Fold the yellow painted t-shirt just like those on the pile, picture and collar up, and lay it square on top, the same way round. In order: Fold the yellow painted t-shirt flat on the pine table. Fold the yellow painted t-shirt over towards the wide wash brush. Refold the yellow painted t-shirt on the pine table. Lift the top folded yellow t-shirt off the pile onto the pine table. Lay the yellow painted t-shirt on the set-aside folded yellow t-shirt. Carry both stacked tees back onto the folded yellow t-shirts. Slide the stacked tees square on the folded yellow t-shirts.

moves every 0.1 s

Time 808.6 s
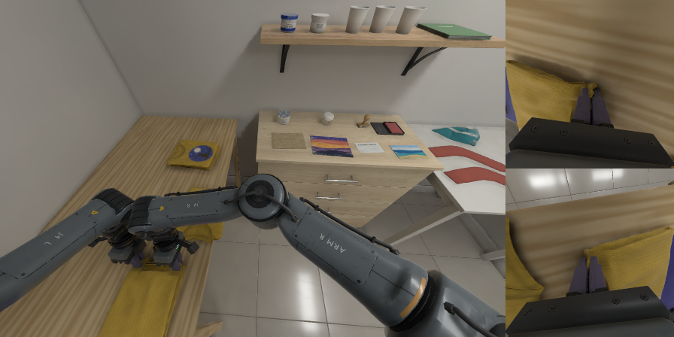C551 R432668279497595469491469405008e505579291 L398668282497595470508530595008e404565238 E470550

L502505496500500500497
R502505497
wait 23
R502504497 L502504497
R502502497 L502503497
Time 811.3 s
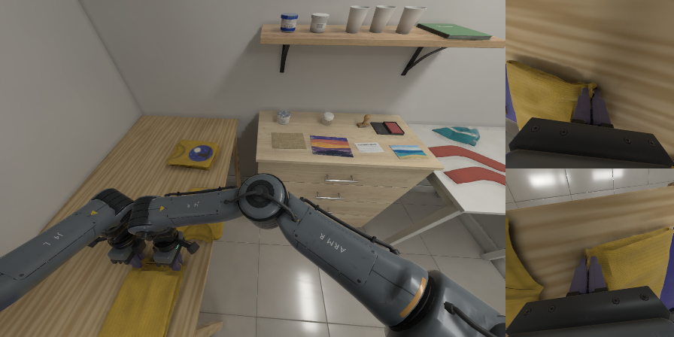C551 R432668279497595469492469405007e505579291 L398668282497595470508530595008e404565238 E470550

R502501497501500499500 L502502497
R502500497501500499497 L502500497
R502498497501500500500 L502497497501500500497
R502495498 L502495498
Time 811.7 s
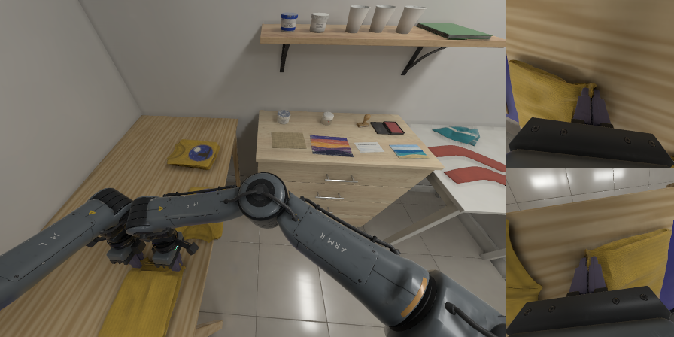C551 R433667278498595470492470405007e505578292 L399667281497595470509530595007e403564238 E470550

R501492498501500500500 L501493498501499500500
R501490498502500499500 L500491498
R500488497502500499500 L500488497502500499500
R500487496502500500500e502486501 L500486497
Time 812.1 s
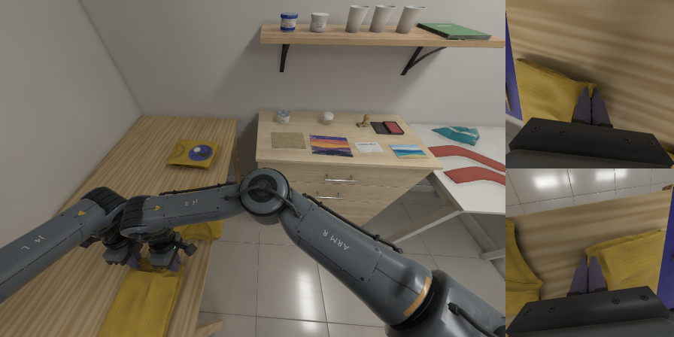C551 R433662278498596473492473404006e505575293 L399663281498596472508528596007e400560235 E470550

R500486497e502481502 L499486496502500500500
R500487497501500500500 L500487497502500500500
R500488497502500500500 L500488497502500500500
R500489497 L500489498
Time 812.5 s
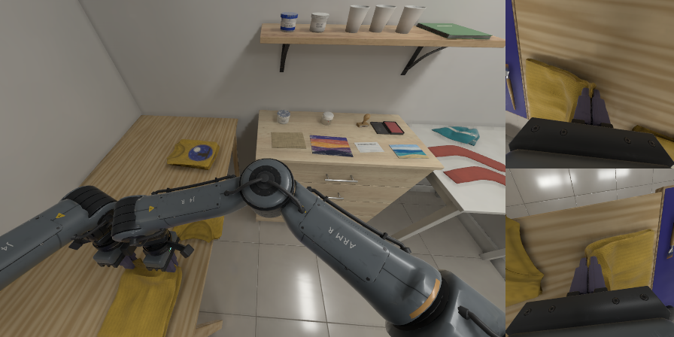C551 R433656276498597475492475403006e506568293 L399656279498597475508525597007e397556230 E470550

R500494499
L501499500
R501500500
hold
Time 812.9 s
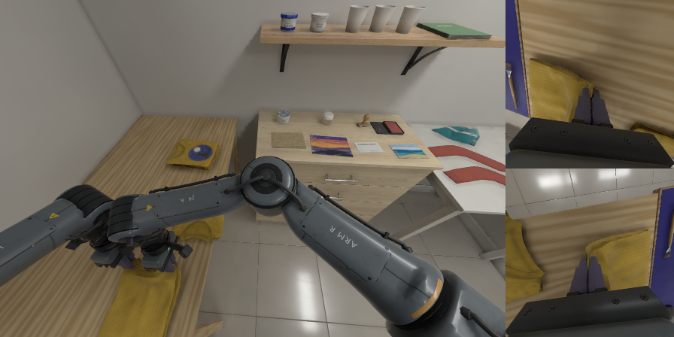C551 R433655276498597476492476403006e506568293 L399655279498597476508525597007e396555230 E470550

hold
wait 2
L499501500
hold
hold
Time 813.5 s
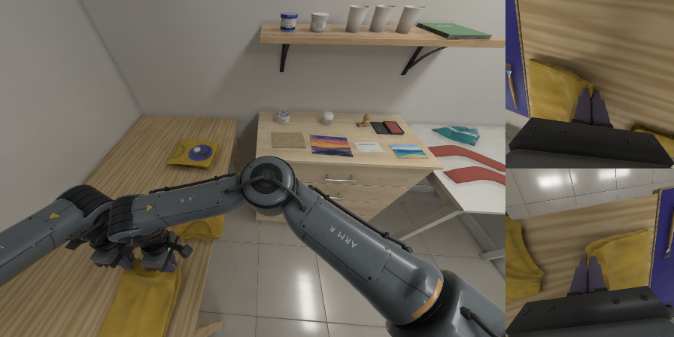C551 R433655276498597476492476403006e506568293 L399655279498597475508525597007e396555230 E470550

hold
R500496500501500500500 L500495499501500500500
R499491499 L500490499
R499488499501500500500 L499488499501500500500
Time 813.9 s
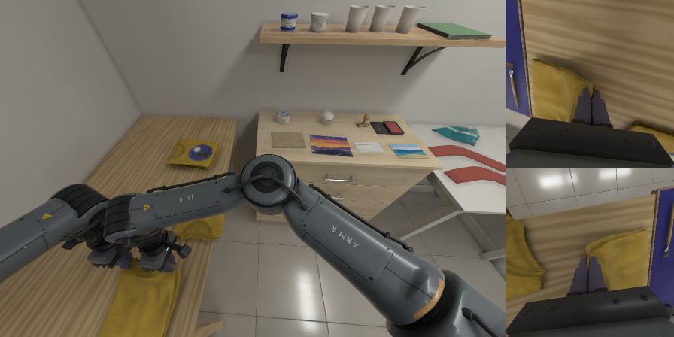C551 R433652276498597477492477403006e506566293 L399652279498597477508524597007e396554228 E470550

R499488499502500500500e499486497 L500488499
R500487500e499482496 L500487500502500499500
R500486499501500499500 L499486500
R499485499501500500500 L499485498502501500500e499486493
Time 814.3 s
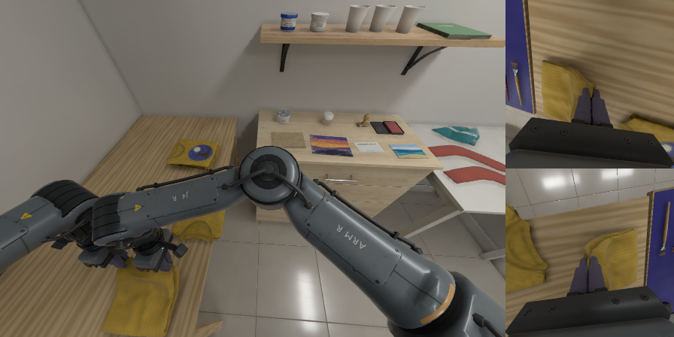C551 R433647275499598479491479403006e506560292 L398647278499598479508521597007e394550225 E470550

R499485499502500500500 L500484499e501482493
R500485499502500500500e500485496 L500484499502500500500e501483493
R500484498502500500500e500482495 L500484499e500486492
R500483499502500500500e500483495 L499483498502500500500e499488491
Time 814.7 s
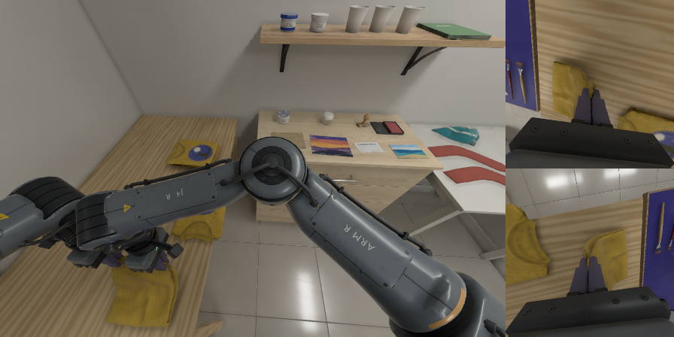C551 R432639275498598482491482402006e506554291 L398639278498598482509518598007e394543222 E470550

R499484499502500500500 L499483499502500500500
R499484498502500500500 L500483498502500499500
R500483498e500485494 L500483499502500499500
R500483499502500499500e501481492 L500484499502500500500
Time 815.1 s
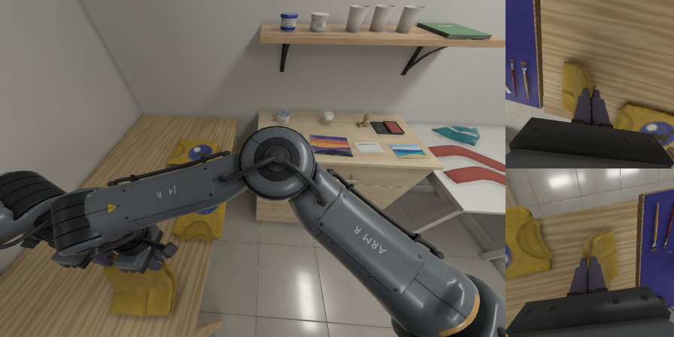C551 R432632274499599485491485402006e506547289 L398631277499599485509515599007e393539218 E470550

R500484499502500499500e500483492 L500484499502500500500
R500484499502500500500 L499484499502500500500e502487492
R500484499502500500500 L500484499e506483493
R501484500502500500500 L501484500502500500500e504486493
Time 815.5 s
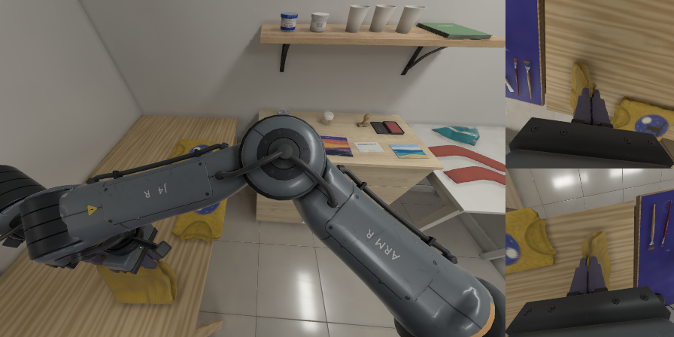C551 R432624274499599488491488401006e507541286 L398624276499599488508512599007e394533214 E470550

R501485501502500500500e502486494 L501484501
R501485502502500500500e502482491 L501485501502500499500
R501485503503499499500 L501485503502501499500
R501485503 L501486503502501500500
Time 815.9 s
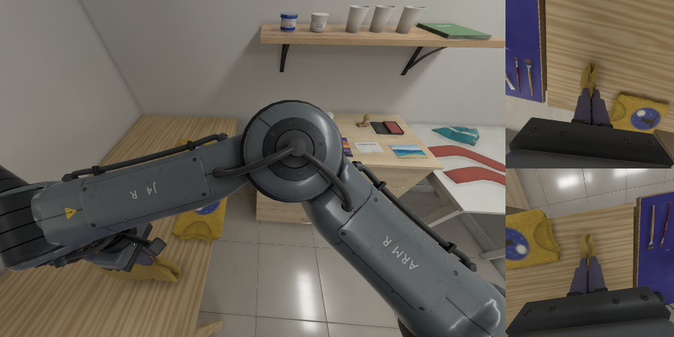C551 R433618274500600492492492401006e507535282 L399618277500600491509509599007e395530212 E470550

R501486503502500500500 L501486504503500500500
R502487505503501500500 L501487504
R502488505503500500500 L501488504502500500500
R501488505 L502488505502500500500
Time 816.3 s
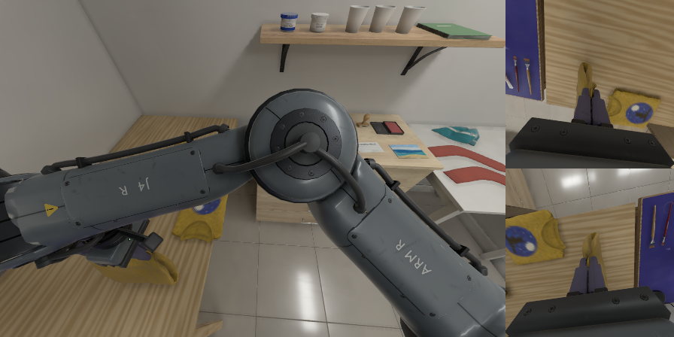C551 R433612276500600495492495400006e508531281 L399612279500600495509505599007e395527210 E470550

R501488504502500500500e503488493 L502488505502500500500
R502489504e503486491 L501489505502500500500
R502490504502500500500e503489492 L501490504502500500500
R501491504502500500500e502492494 L501491504502500500500
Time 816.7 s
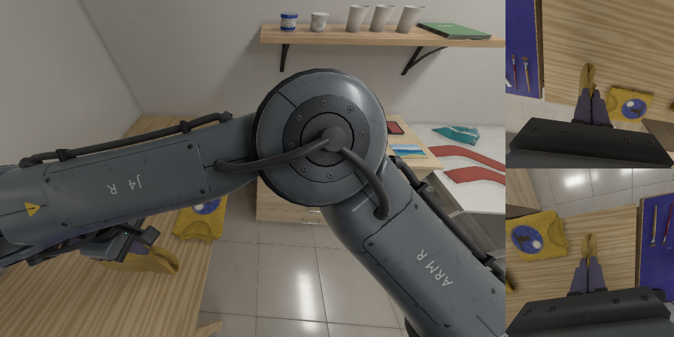C551 R434607278500600498492498400006e510526278 L400607281500600497509503600007e396525209 E470550

R501492504 L501491504
R501495503501500500500 L501495502501500500500
hold
L500500500
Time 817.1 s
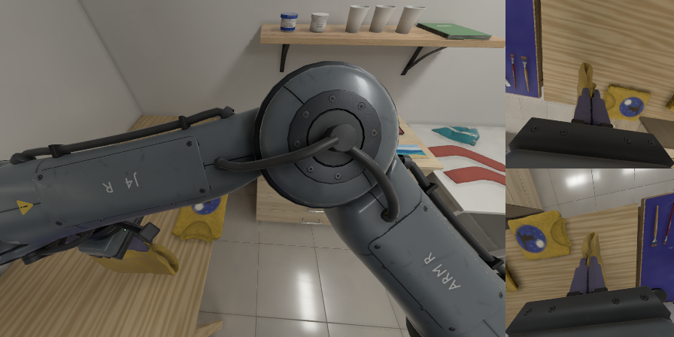C551 R434606279500600499492499400006e510524277 L400605282500600498509502600007e397525209 E470550

hold
hold
hold
hold
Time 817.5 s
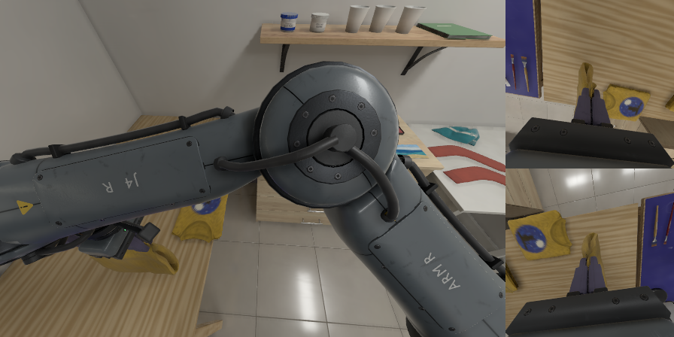C551 R434606279500600499491499400006e510525277 L400605282500600498509502600007e397525209 E470550

hold
hold
hold
hold
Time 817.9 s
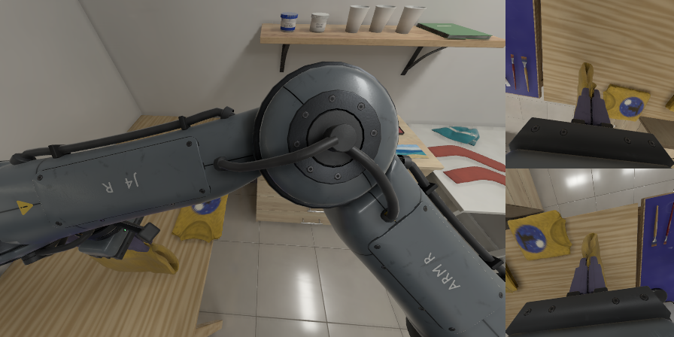C551 R434606279500600499491499400006e510525277 L400605282500600498509502600007e397525209 E470550

hold
hold
R501499503501500500500 L502500503501500500500
R503499506502500500500 L503500506503500500500
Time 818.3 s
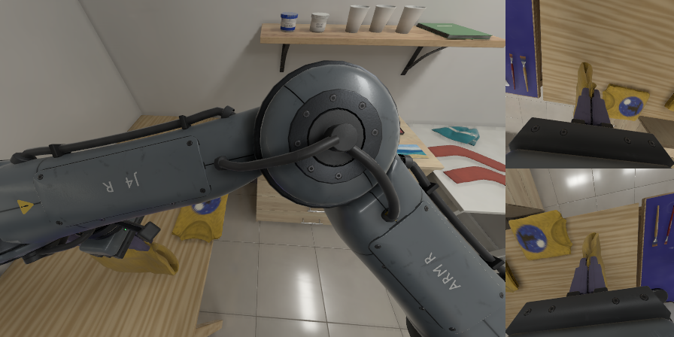C551 R435605280500600500491500400006e510524277 L401605283500600500509500600007e397525209 E470550

R505500508503500500500 L504500508503500500500
R505500508503500499500 L504499508503500499500
R505499508504500499500 L505499508503500499500
R504499509504500500500 L505500508503500500500
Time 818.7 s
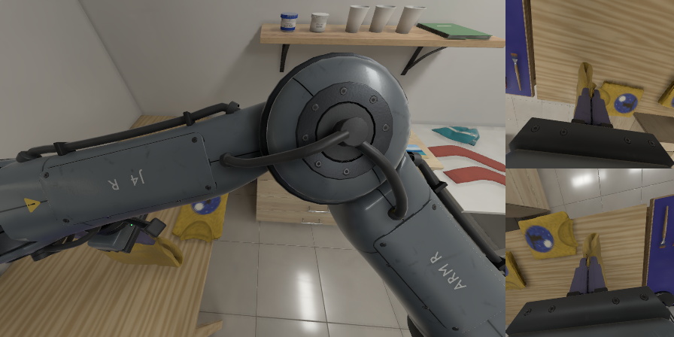C551 R437605283501600505492505400006e511523277 L403605286501600504508496600007e396526210 E470550

R505500510504500500500 L505500509504500500500
R506500510504500500500 L505500510504500500500
R506499510504500500500 L506500510504500500500
R506499510504500499500 L506499511504500499500
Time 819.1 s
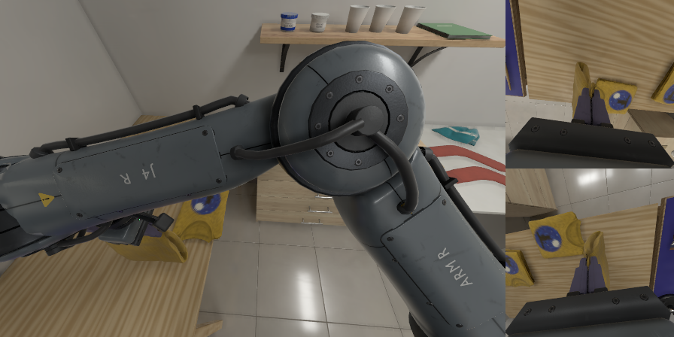C551 R440605288501599510491510401006e513522278 L406605290501600510509490599007e396526210 E470550

R506500511504500499500 L506499512504500499500
R506500512504500500500 L506499512505500500500
R507500513504500500500 L507500512505500500500
R507500513504500500500 L507500513504500500500e502499503
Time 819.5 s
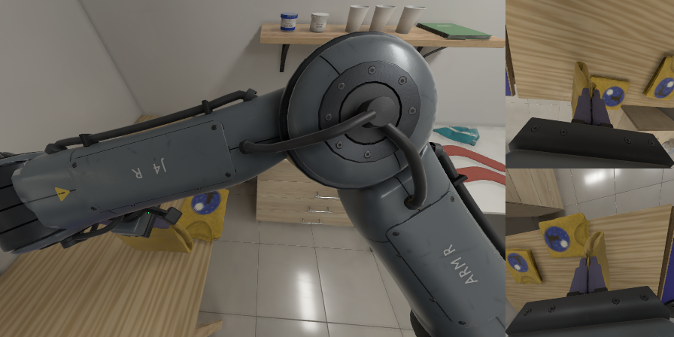C551 R443605293502599516492516402006e515521279 L409605296502599516508484598007e396527211 E470550

R507499513505500500500 L507500514504500500500
R507499514505500500500 L507499514505500499500
R508500514504500499500 L507500514505500499500
R508500515504500499500 L507500515504500500500
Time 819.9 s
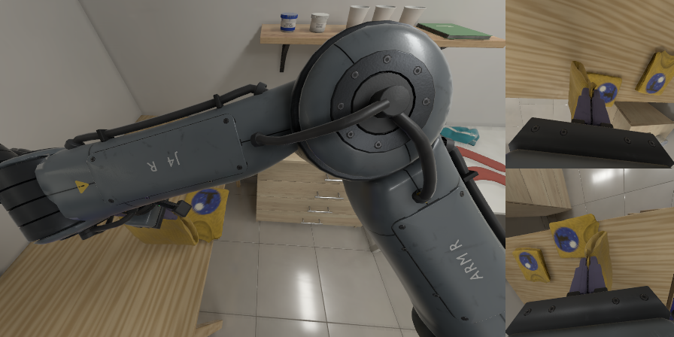C551 R446605299502597522492522403006e517520280 L412605302502597522508478597007e397528213 E470550

R508500516504500500500 L509500516504501500500
R509500517503500500500 L509500516504500500500
R509500517503500500500e507496502 L508500517503500500500
R508500516504500500500 L508500518503500500500
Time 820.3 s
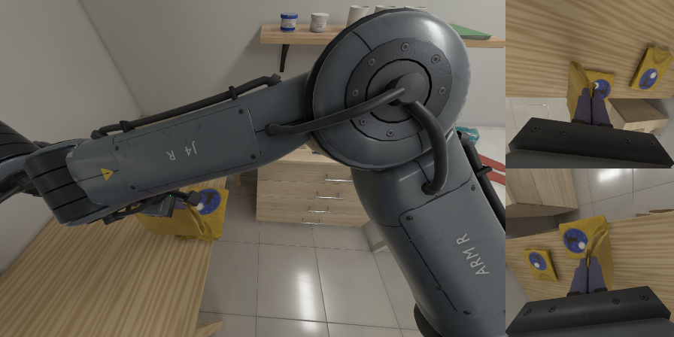C551 R450605306502596527492527404006e520519281 L416605309502596527508473596007e399529217 E470550

R508500517504500500500 L508500517504500500500
R509500518503500499500 L508500517504500500500
R508500519503500499500 L508500518503500499500
R508500519503500500500 L508500519503500499500
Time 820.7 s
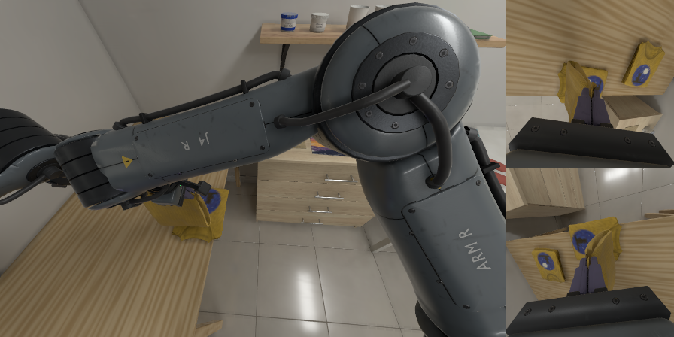C551 R454605314503595532492532405006e522519283 L420605317503595531508469595007e401531222 E470550

R508501519504500500500 L508501519504500500500
R508501518504500500500 L508501519504500500500
R507501518503500500500 L507501518503500500500
R506501519503500500500 L507501518503500500500e510501511
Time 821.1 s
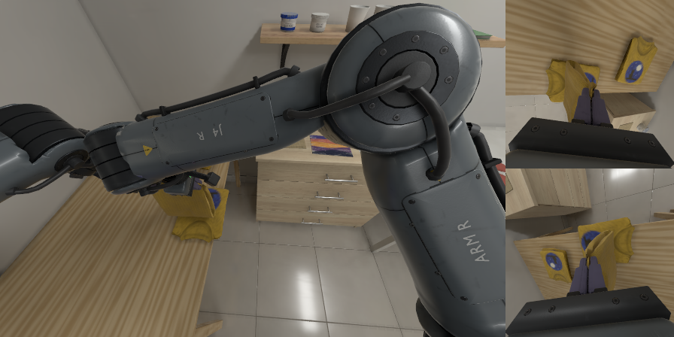C551 R457606323503593536492536407006e525519285 L423606325503593536508464593007e405532227 E470550

R506501519503500500500 L506501519503500500500
R506501517502500500500 L506501518503500500500
R506501517502500500500 L505501518
R505501518502500500500 L505501518502500500500
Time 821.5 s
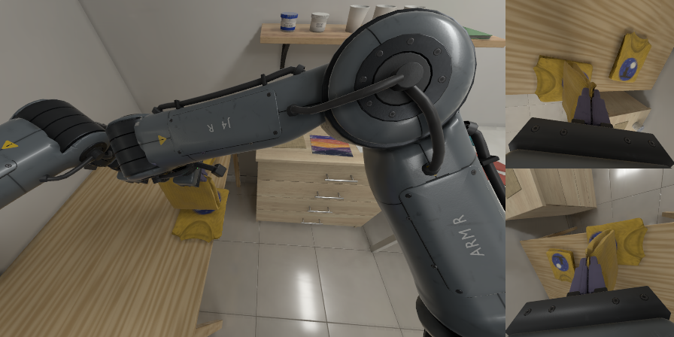C551 R460606329503592538492539408006e527520287 L426606332504592538508462592007e410534232 E470550

R504501518502500500500e501500501 L505501517502500500500
R504501517 L504501516502500500500
R503501516502500500500 L503501516
R504502516e502507508 L504502516502500500500
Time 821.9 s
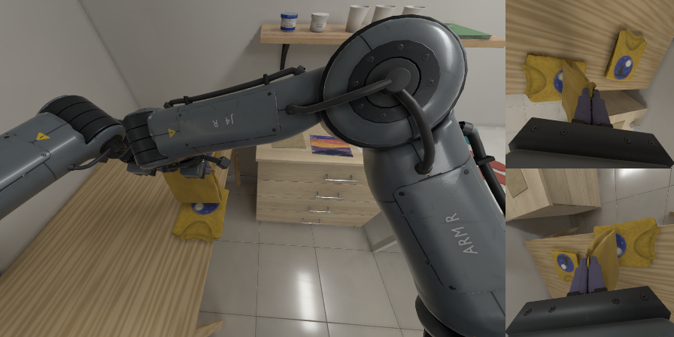C551 R462607337504591540492541409006e527520289 L428607340504592540508460591007e415536237 E470550

R504501515e503509511 L504502516
R503501515501500500500e502508508 L503501515
R503501515502500500500 L502501515502500500500
R503502514 L502502514
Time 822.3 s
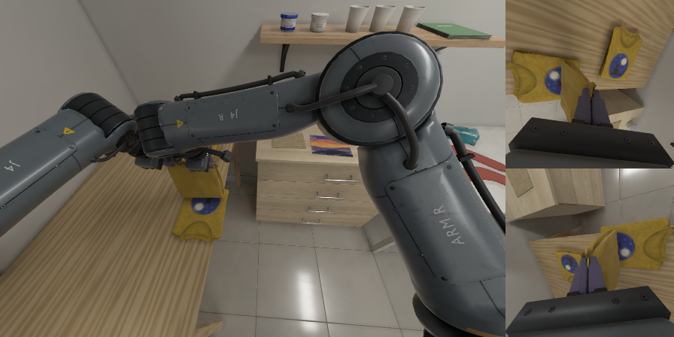C551 R463608345504591542492542410006e528524292 L429608347504591542508458590007e420539242 E470550

R502502513501500500500 L502502513
R502501513502500500500 L502501513501500500500
R502501512 L502501513502500500500
R502501511 L502501512
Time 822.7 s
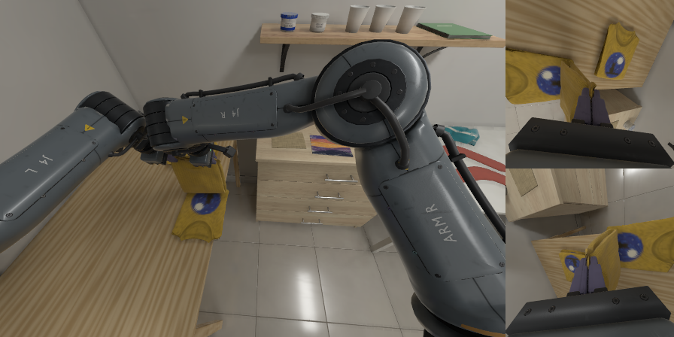C551 R465608350504590543492543410006e528525293 L431609353504590543508456590007e425542246 E470550

R501501511501500500500e501507506 L502501510
R501501510e501508507 L501501510501500500500
R501501506e501505504
hold
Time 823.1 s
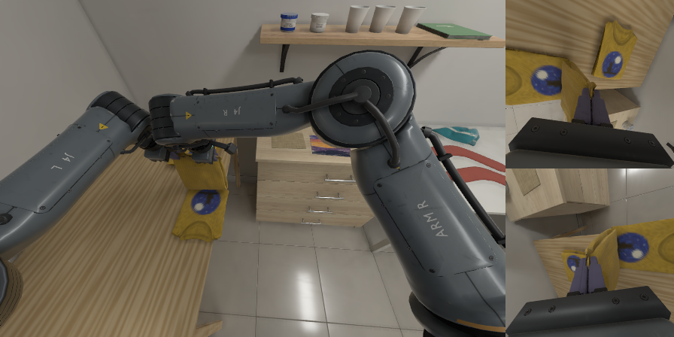C551 R465609353504590544492544411006e528528295 L431609356504590544508456589007e430545249 E470550

L500500500
hold
hold
hold
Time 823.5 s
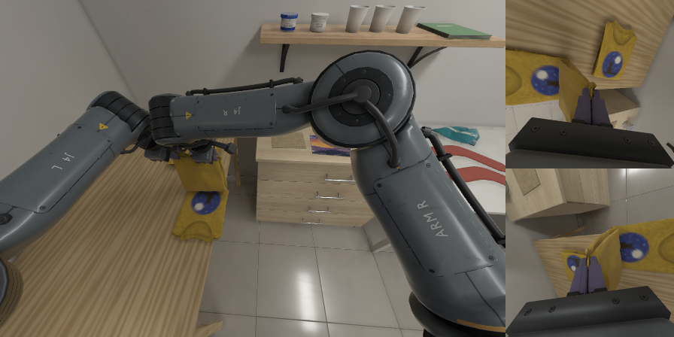C551 R465609353504590544492544411006e528528296 L431609356504590544508456589007e430545249 E470550

hold
hold
hold
hold
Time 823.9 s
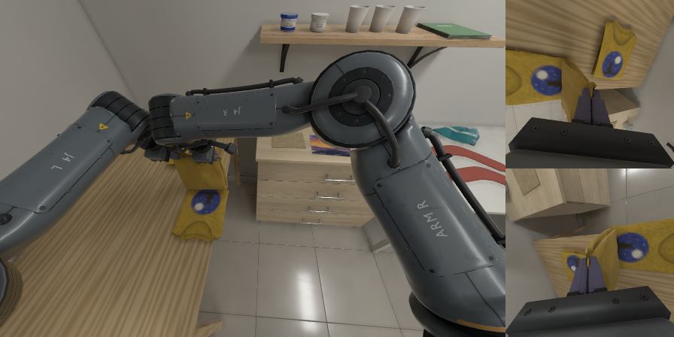C551 R465609353504590544492544411006e528528296 L431609356504590544508456589007e430545249 E470550

hold
hold
hold
hold
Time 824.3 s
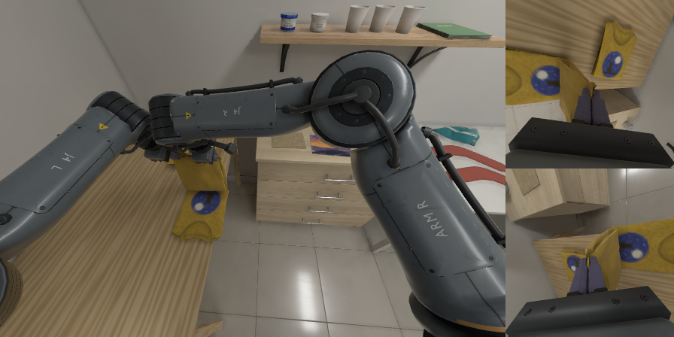C551 R465609353504590544492544411006e528528296 L431609356504590544508456589007e430545249 E470550

R500501503501500500500 L500501504
R501502506 L500502507501500500500
R501503508502500500500 L501503507502500500500
R500503507 L501502507
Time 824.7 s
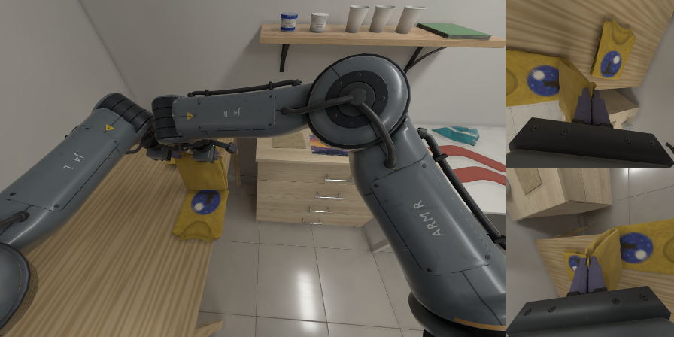C551 R465610356504589545492546411006e528529296 L431610359504589545508455589007e432546250 E470550

R500503505 L500503506502500500500
R500503505502500500500 L500504505
R500503504 L499503503
R500504502 L500503503501500500500
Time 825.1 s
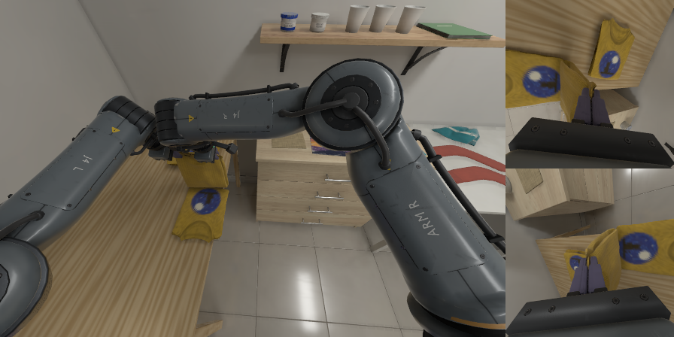C551 R465611358504588547492547412006e528530297 L432611360504589546508454588007e433549251 E470550

R500504501501500500500 L500503502
R500504501 L500504500501500500500
R500504500 L500504500
R500504499 L499504500
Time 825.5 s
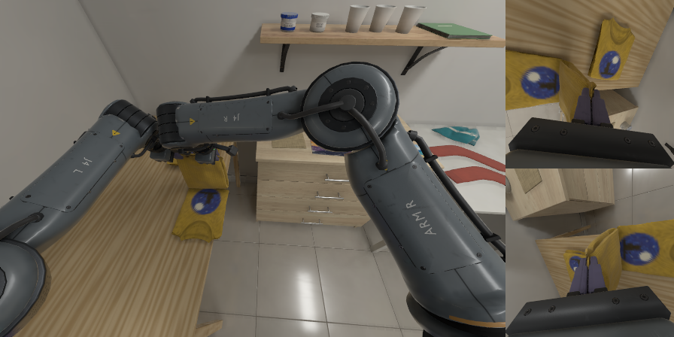C551 R465613358504588547492547412006e528531297 L432613361504588547508453588007e432549251 E470550

R500504499 L500504500
R500504500 L500505499
R500504500e501506504 L500504499
R500503499e502507506 L500504499
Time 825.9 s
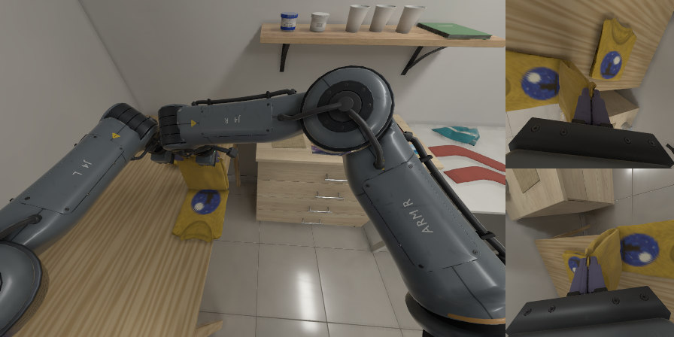C551 R465615358504588547492547412006e528533298 L431615360504588547508453588007e431550251 E470550

R500503498 L500503498
R500503496 L500503496
R499503493 L499503494
R499502491 L499502492
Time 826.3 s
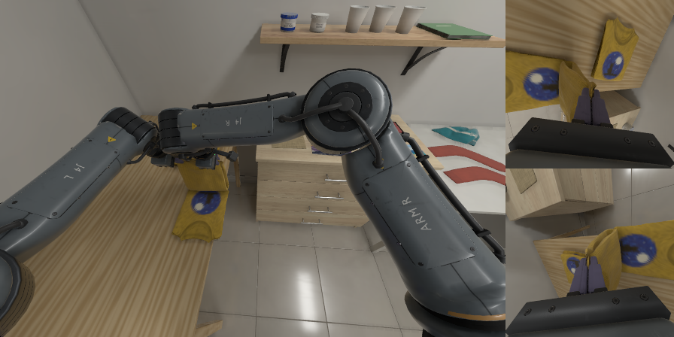C551 R465617355504588547492548412006e528534299 L431617358504588547508453588007e428549250 E470550

R500502490 L499502490
R500502489 L499502489
R499503489 L499503489
R499503490 L499503490
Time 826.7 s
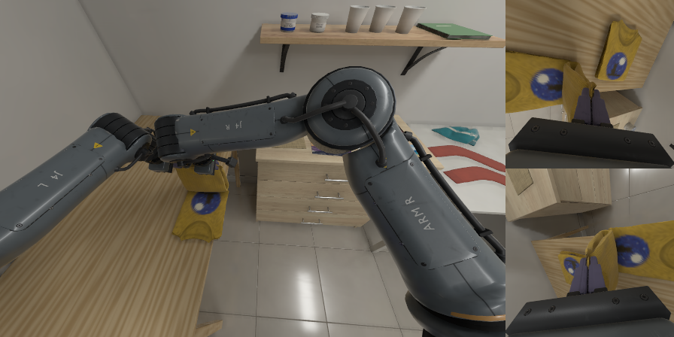C551 R465618350504588547492548412006e529533299 L431618353504588547508453588007e421547246 E470550

R499504490 L499503490
R500504490 L499503490
R500504489e497496496 L499504490
R499504489501500499500e496495494 L499504489501500499500
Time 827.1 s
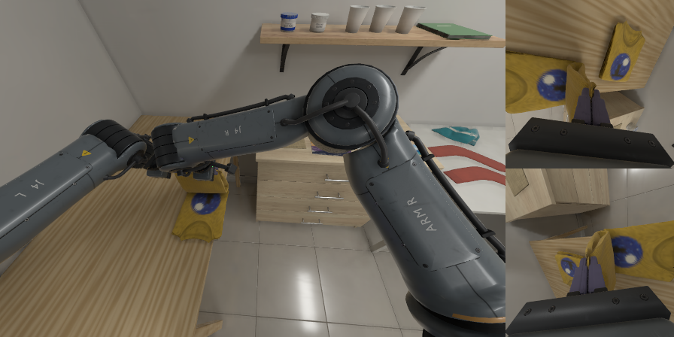C551 R464620346504588548492548413006e528532298 L431620349504588547508452588007e416546243 E470550

R499505489e496498496 L499505489
R499505489 L499505489
R500505490 L500505490501500500500
R500505490501500500500 L500505490
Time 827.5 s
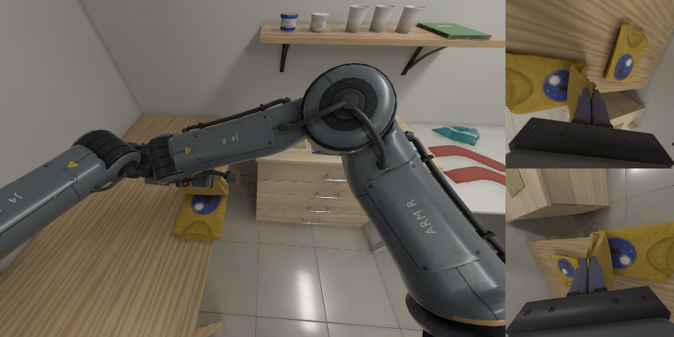C551 R464622341505587548493548413006e527532297 L430622344504587548507451587007e410546239 E470550

R499506489 L500506489e491497492
R499506489501500500500 L499506489501500500500
R499507490501500500500 L499506490
R499507490501500500500 L499507490501500500500
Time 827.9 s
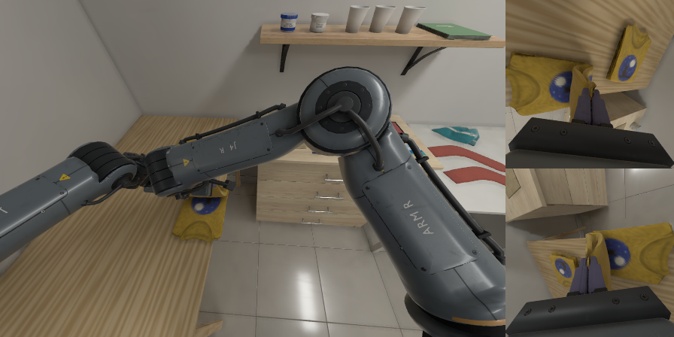C551 R463625337504587549493550413006e526532297 L430624340504587549507451587007e406546236 E470550

R499507489501500500500 L500507489
R500507489501500500500 L499507489501500500500
R500508489 L499508489
R499508490501500500500 L499508489501500500500
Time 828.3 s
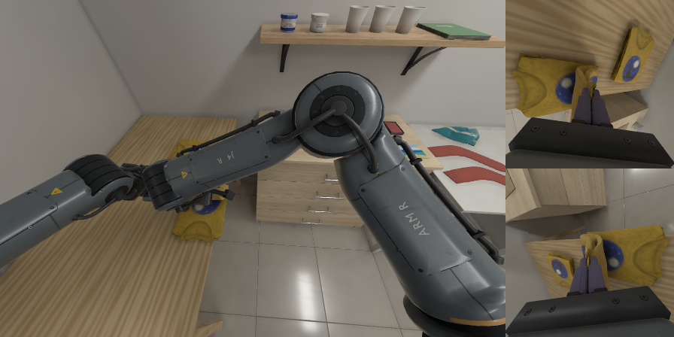C551 R463628332504586550493550414006e525534297 L429628335504586550507450586007e402546232 E470550

R499508490502500500500 L499508490502500500500
R500507490 L499508490
R500505493 L500505494
R500502498 L500501499
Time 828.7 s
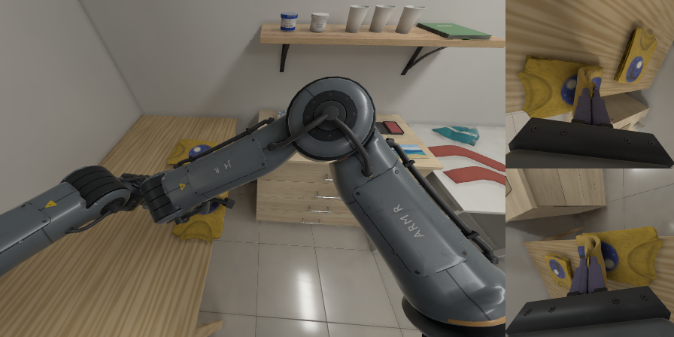C551 R463631328504585552493552415006e523535296 L429631331504586551507448585007e399548230 E470550

hold
hold
hold
hold
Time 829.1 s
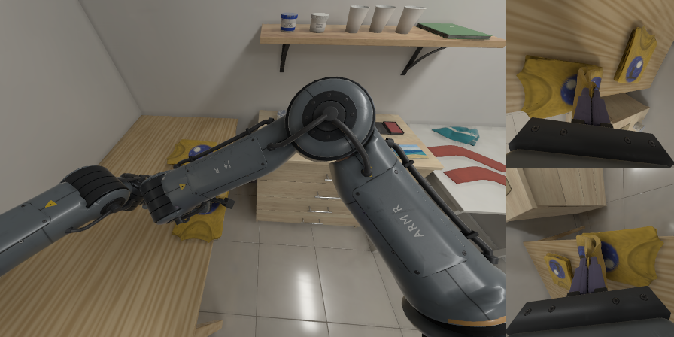C551 R463631328504586552493552415006e523535296 L429631331504586551507448585007e399548229 E470550

L500500500
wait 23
R500500501 L500500502500501500500 B499499502
R501500503500501500500 L501500505 B498497505
R502500505500502500500 L502500507501502500500 B496495509
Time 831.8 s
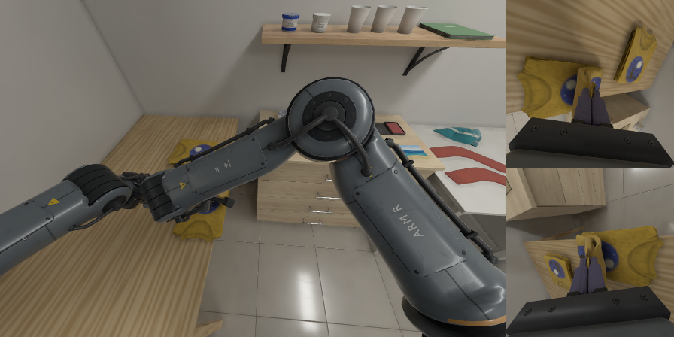C551 R463631329505586551492552415006e523535296 L429631332505586551509448585007e399548231 E470550

R503500507501503500500 L503500509501503500500 B494492512
R503500507501503500500 L503500510500503500500 B493491515
R504500508500503500500 L504500512500503500500 B492490517
R503499509500504500500 L503500513500503500500 B491489518
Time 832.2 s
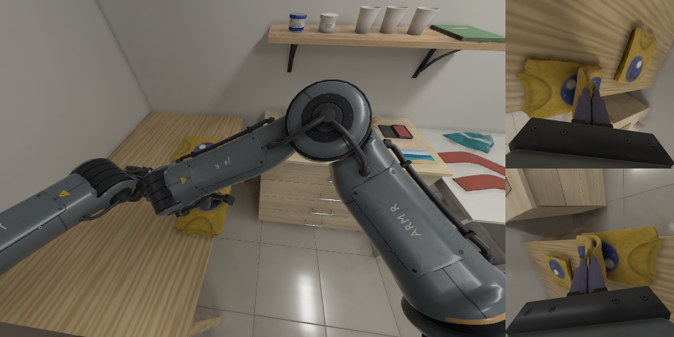C551 R464631332507586551488552415006e523536297 L431631337507586551513448585007e401549234 E470550

R503499509500504500500 L504500513500503500500 B491489518
R504500509500503500500e499500499 L505500513501504500500 B492489518
R504500509501503500500 L504500513501504500500 B492489518
R503499508501503500500 L503499512500503500500 B493490516
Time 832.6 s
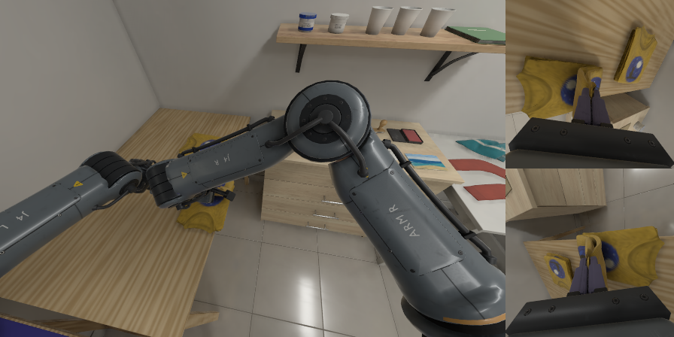C551 R466631336510585551484552416006e523536297 L432631342510585551517448584007e406550237 E470550

R503499506500503500500 L504499509500502500500 B494492513
R502500505500502500500 L502500507501502500500 B495494511
R501500504 L501500505 B496496508
hold
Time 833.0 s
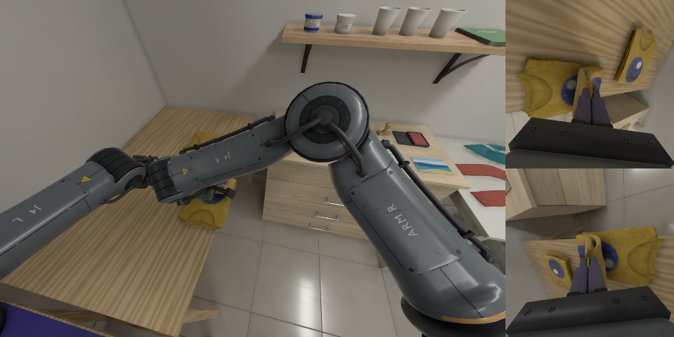C551 R467631338511586550481552417006e523537298 L434631345512585551519448583007e408551240 E470550

L500500501500500500500
hold
R500499500500501500500
hold
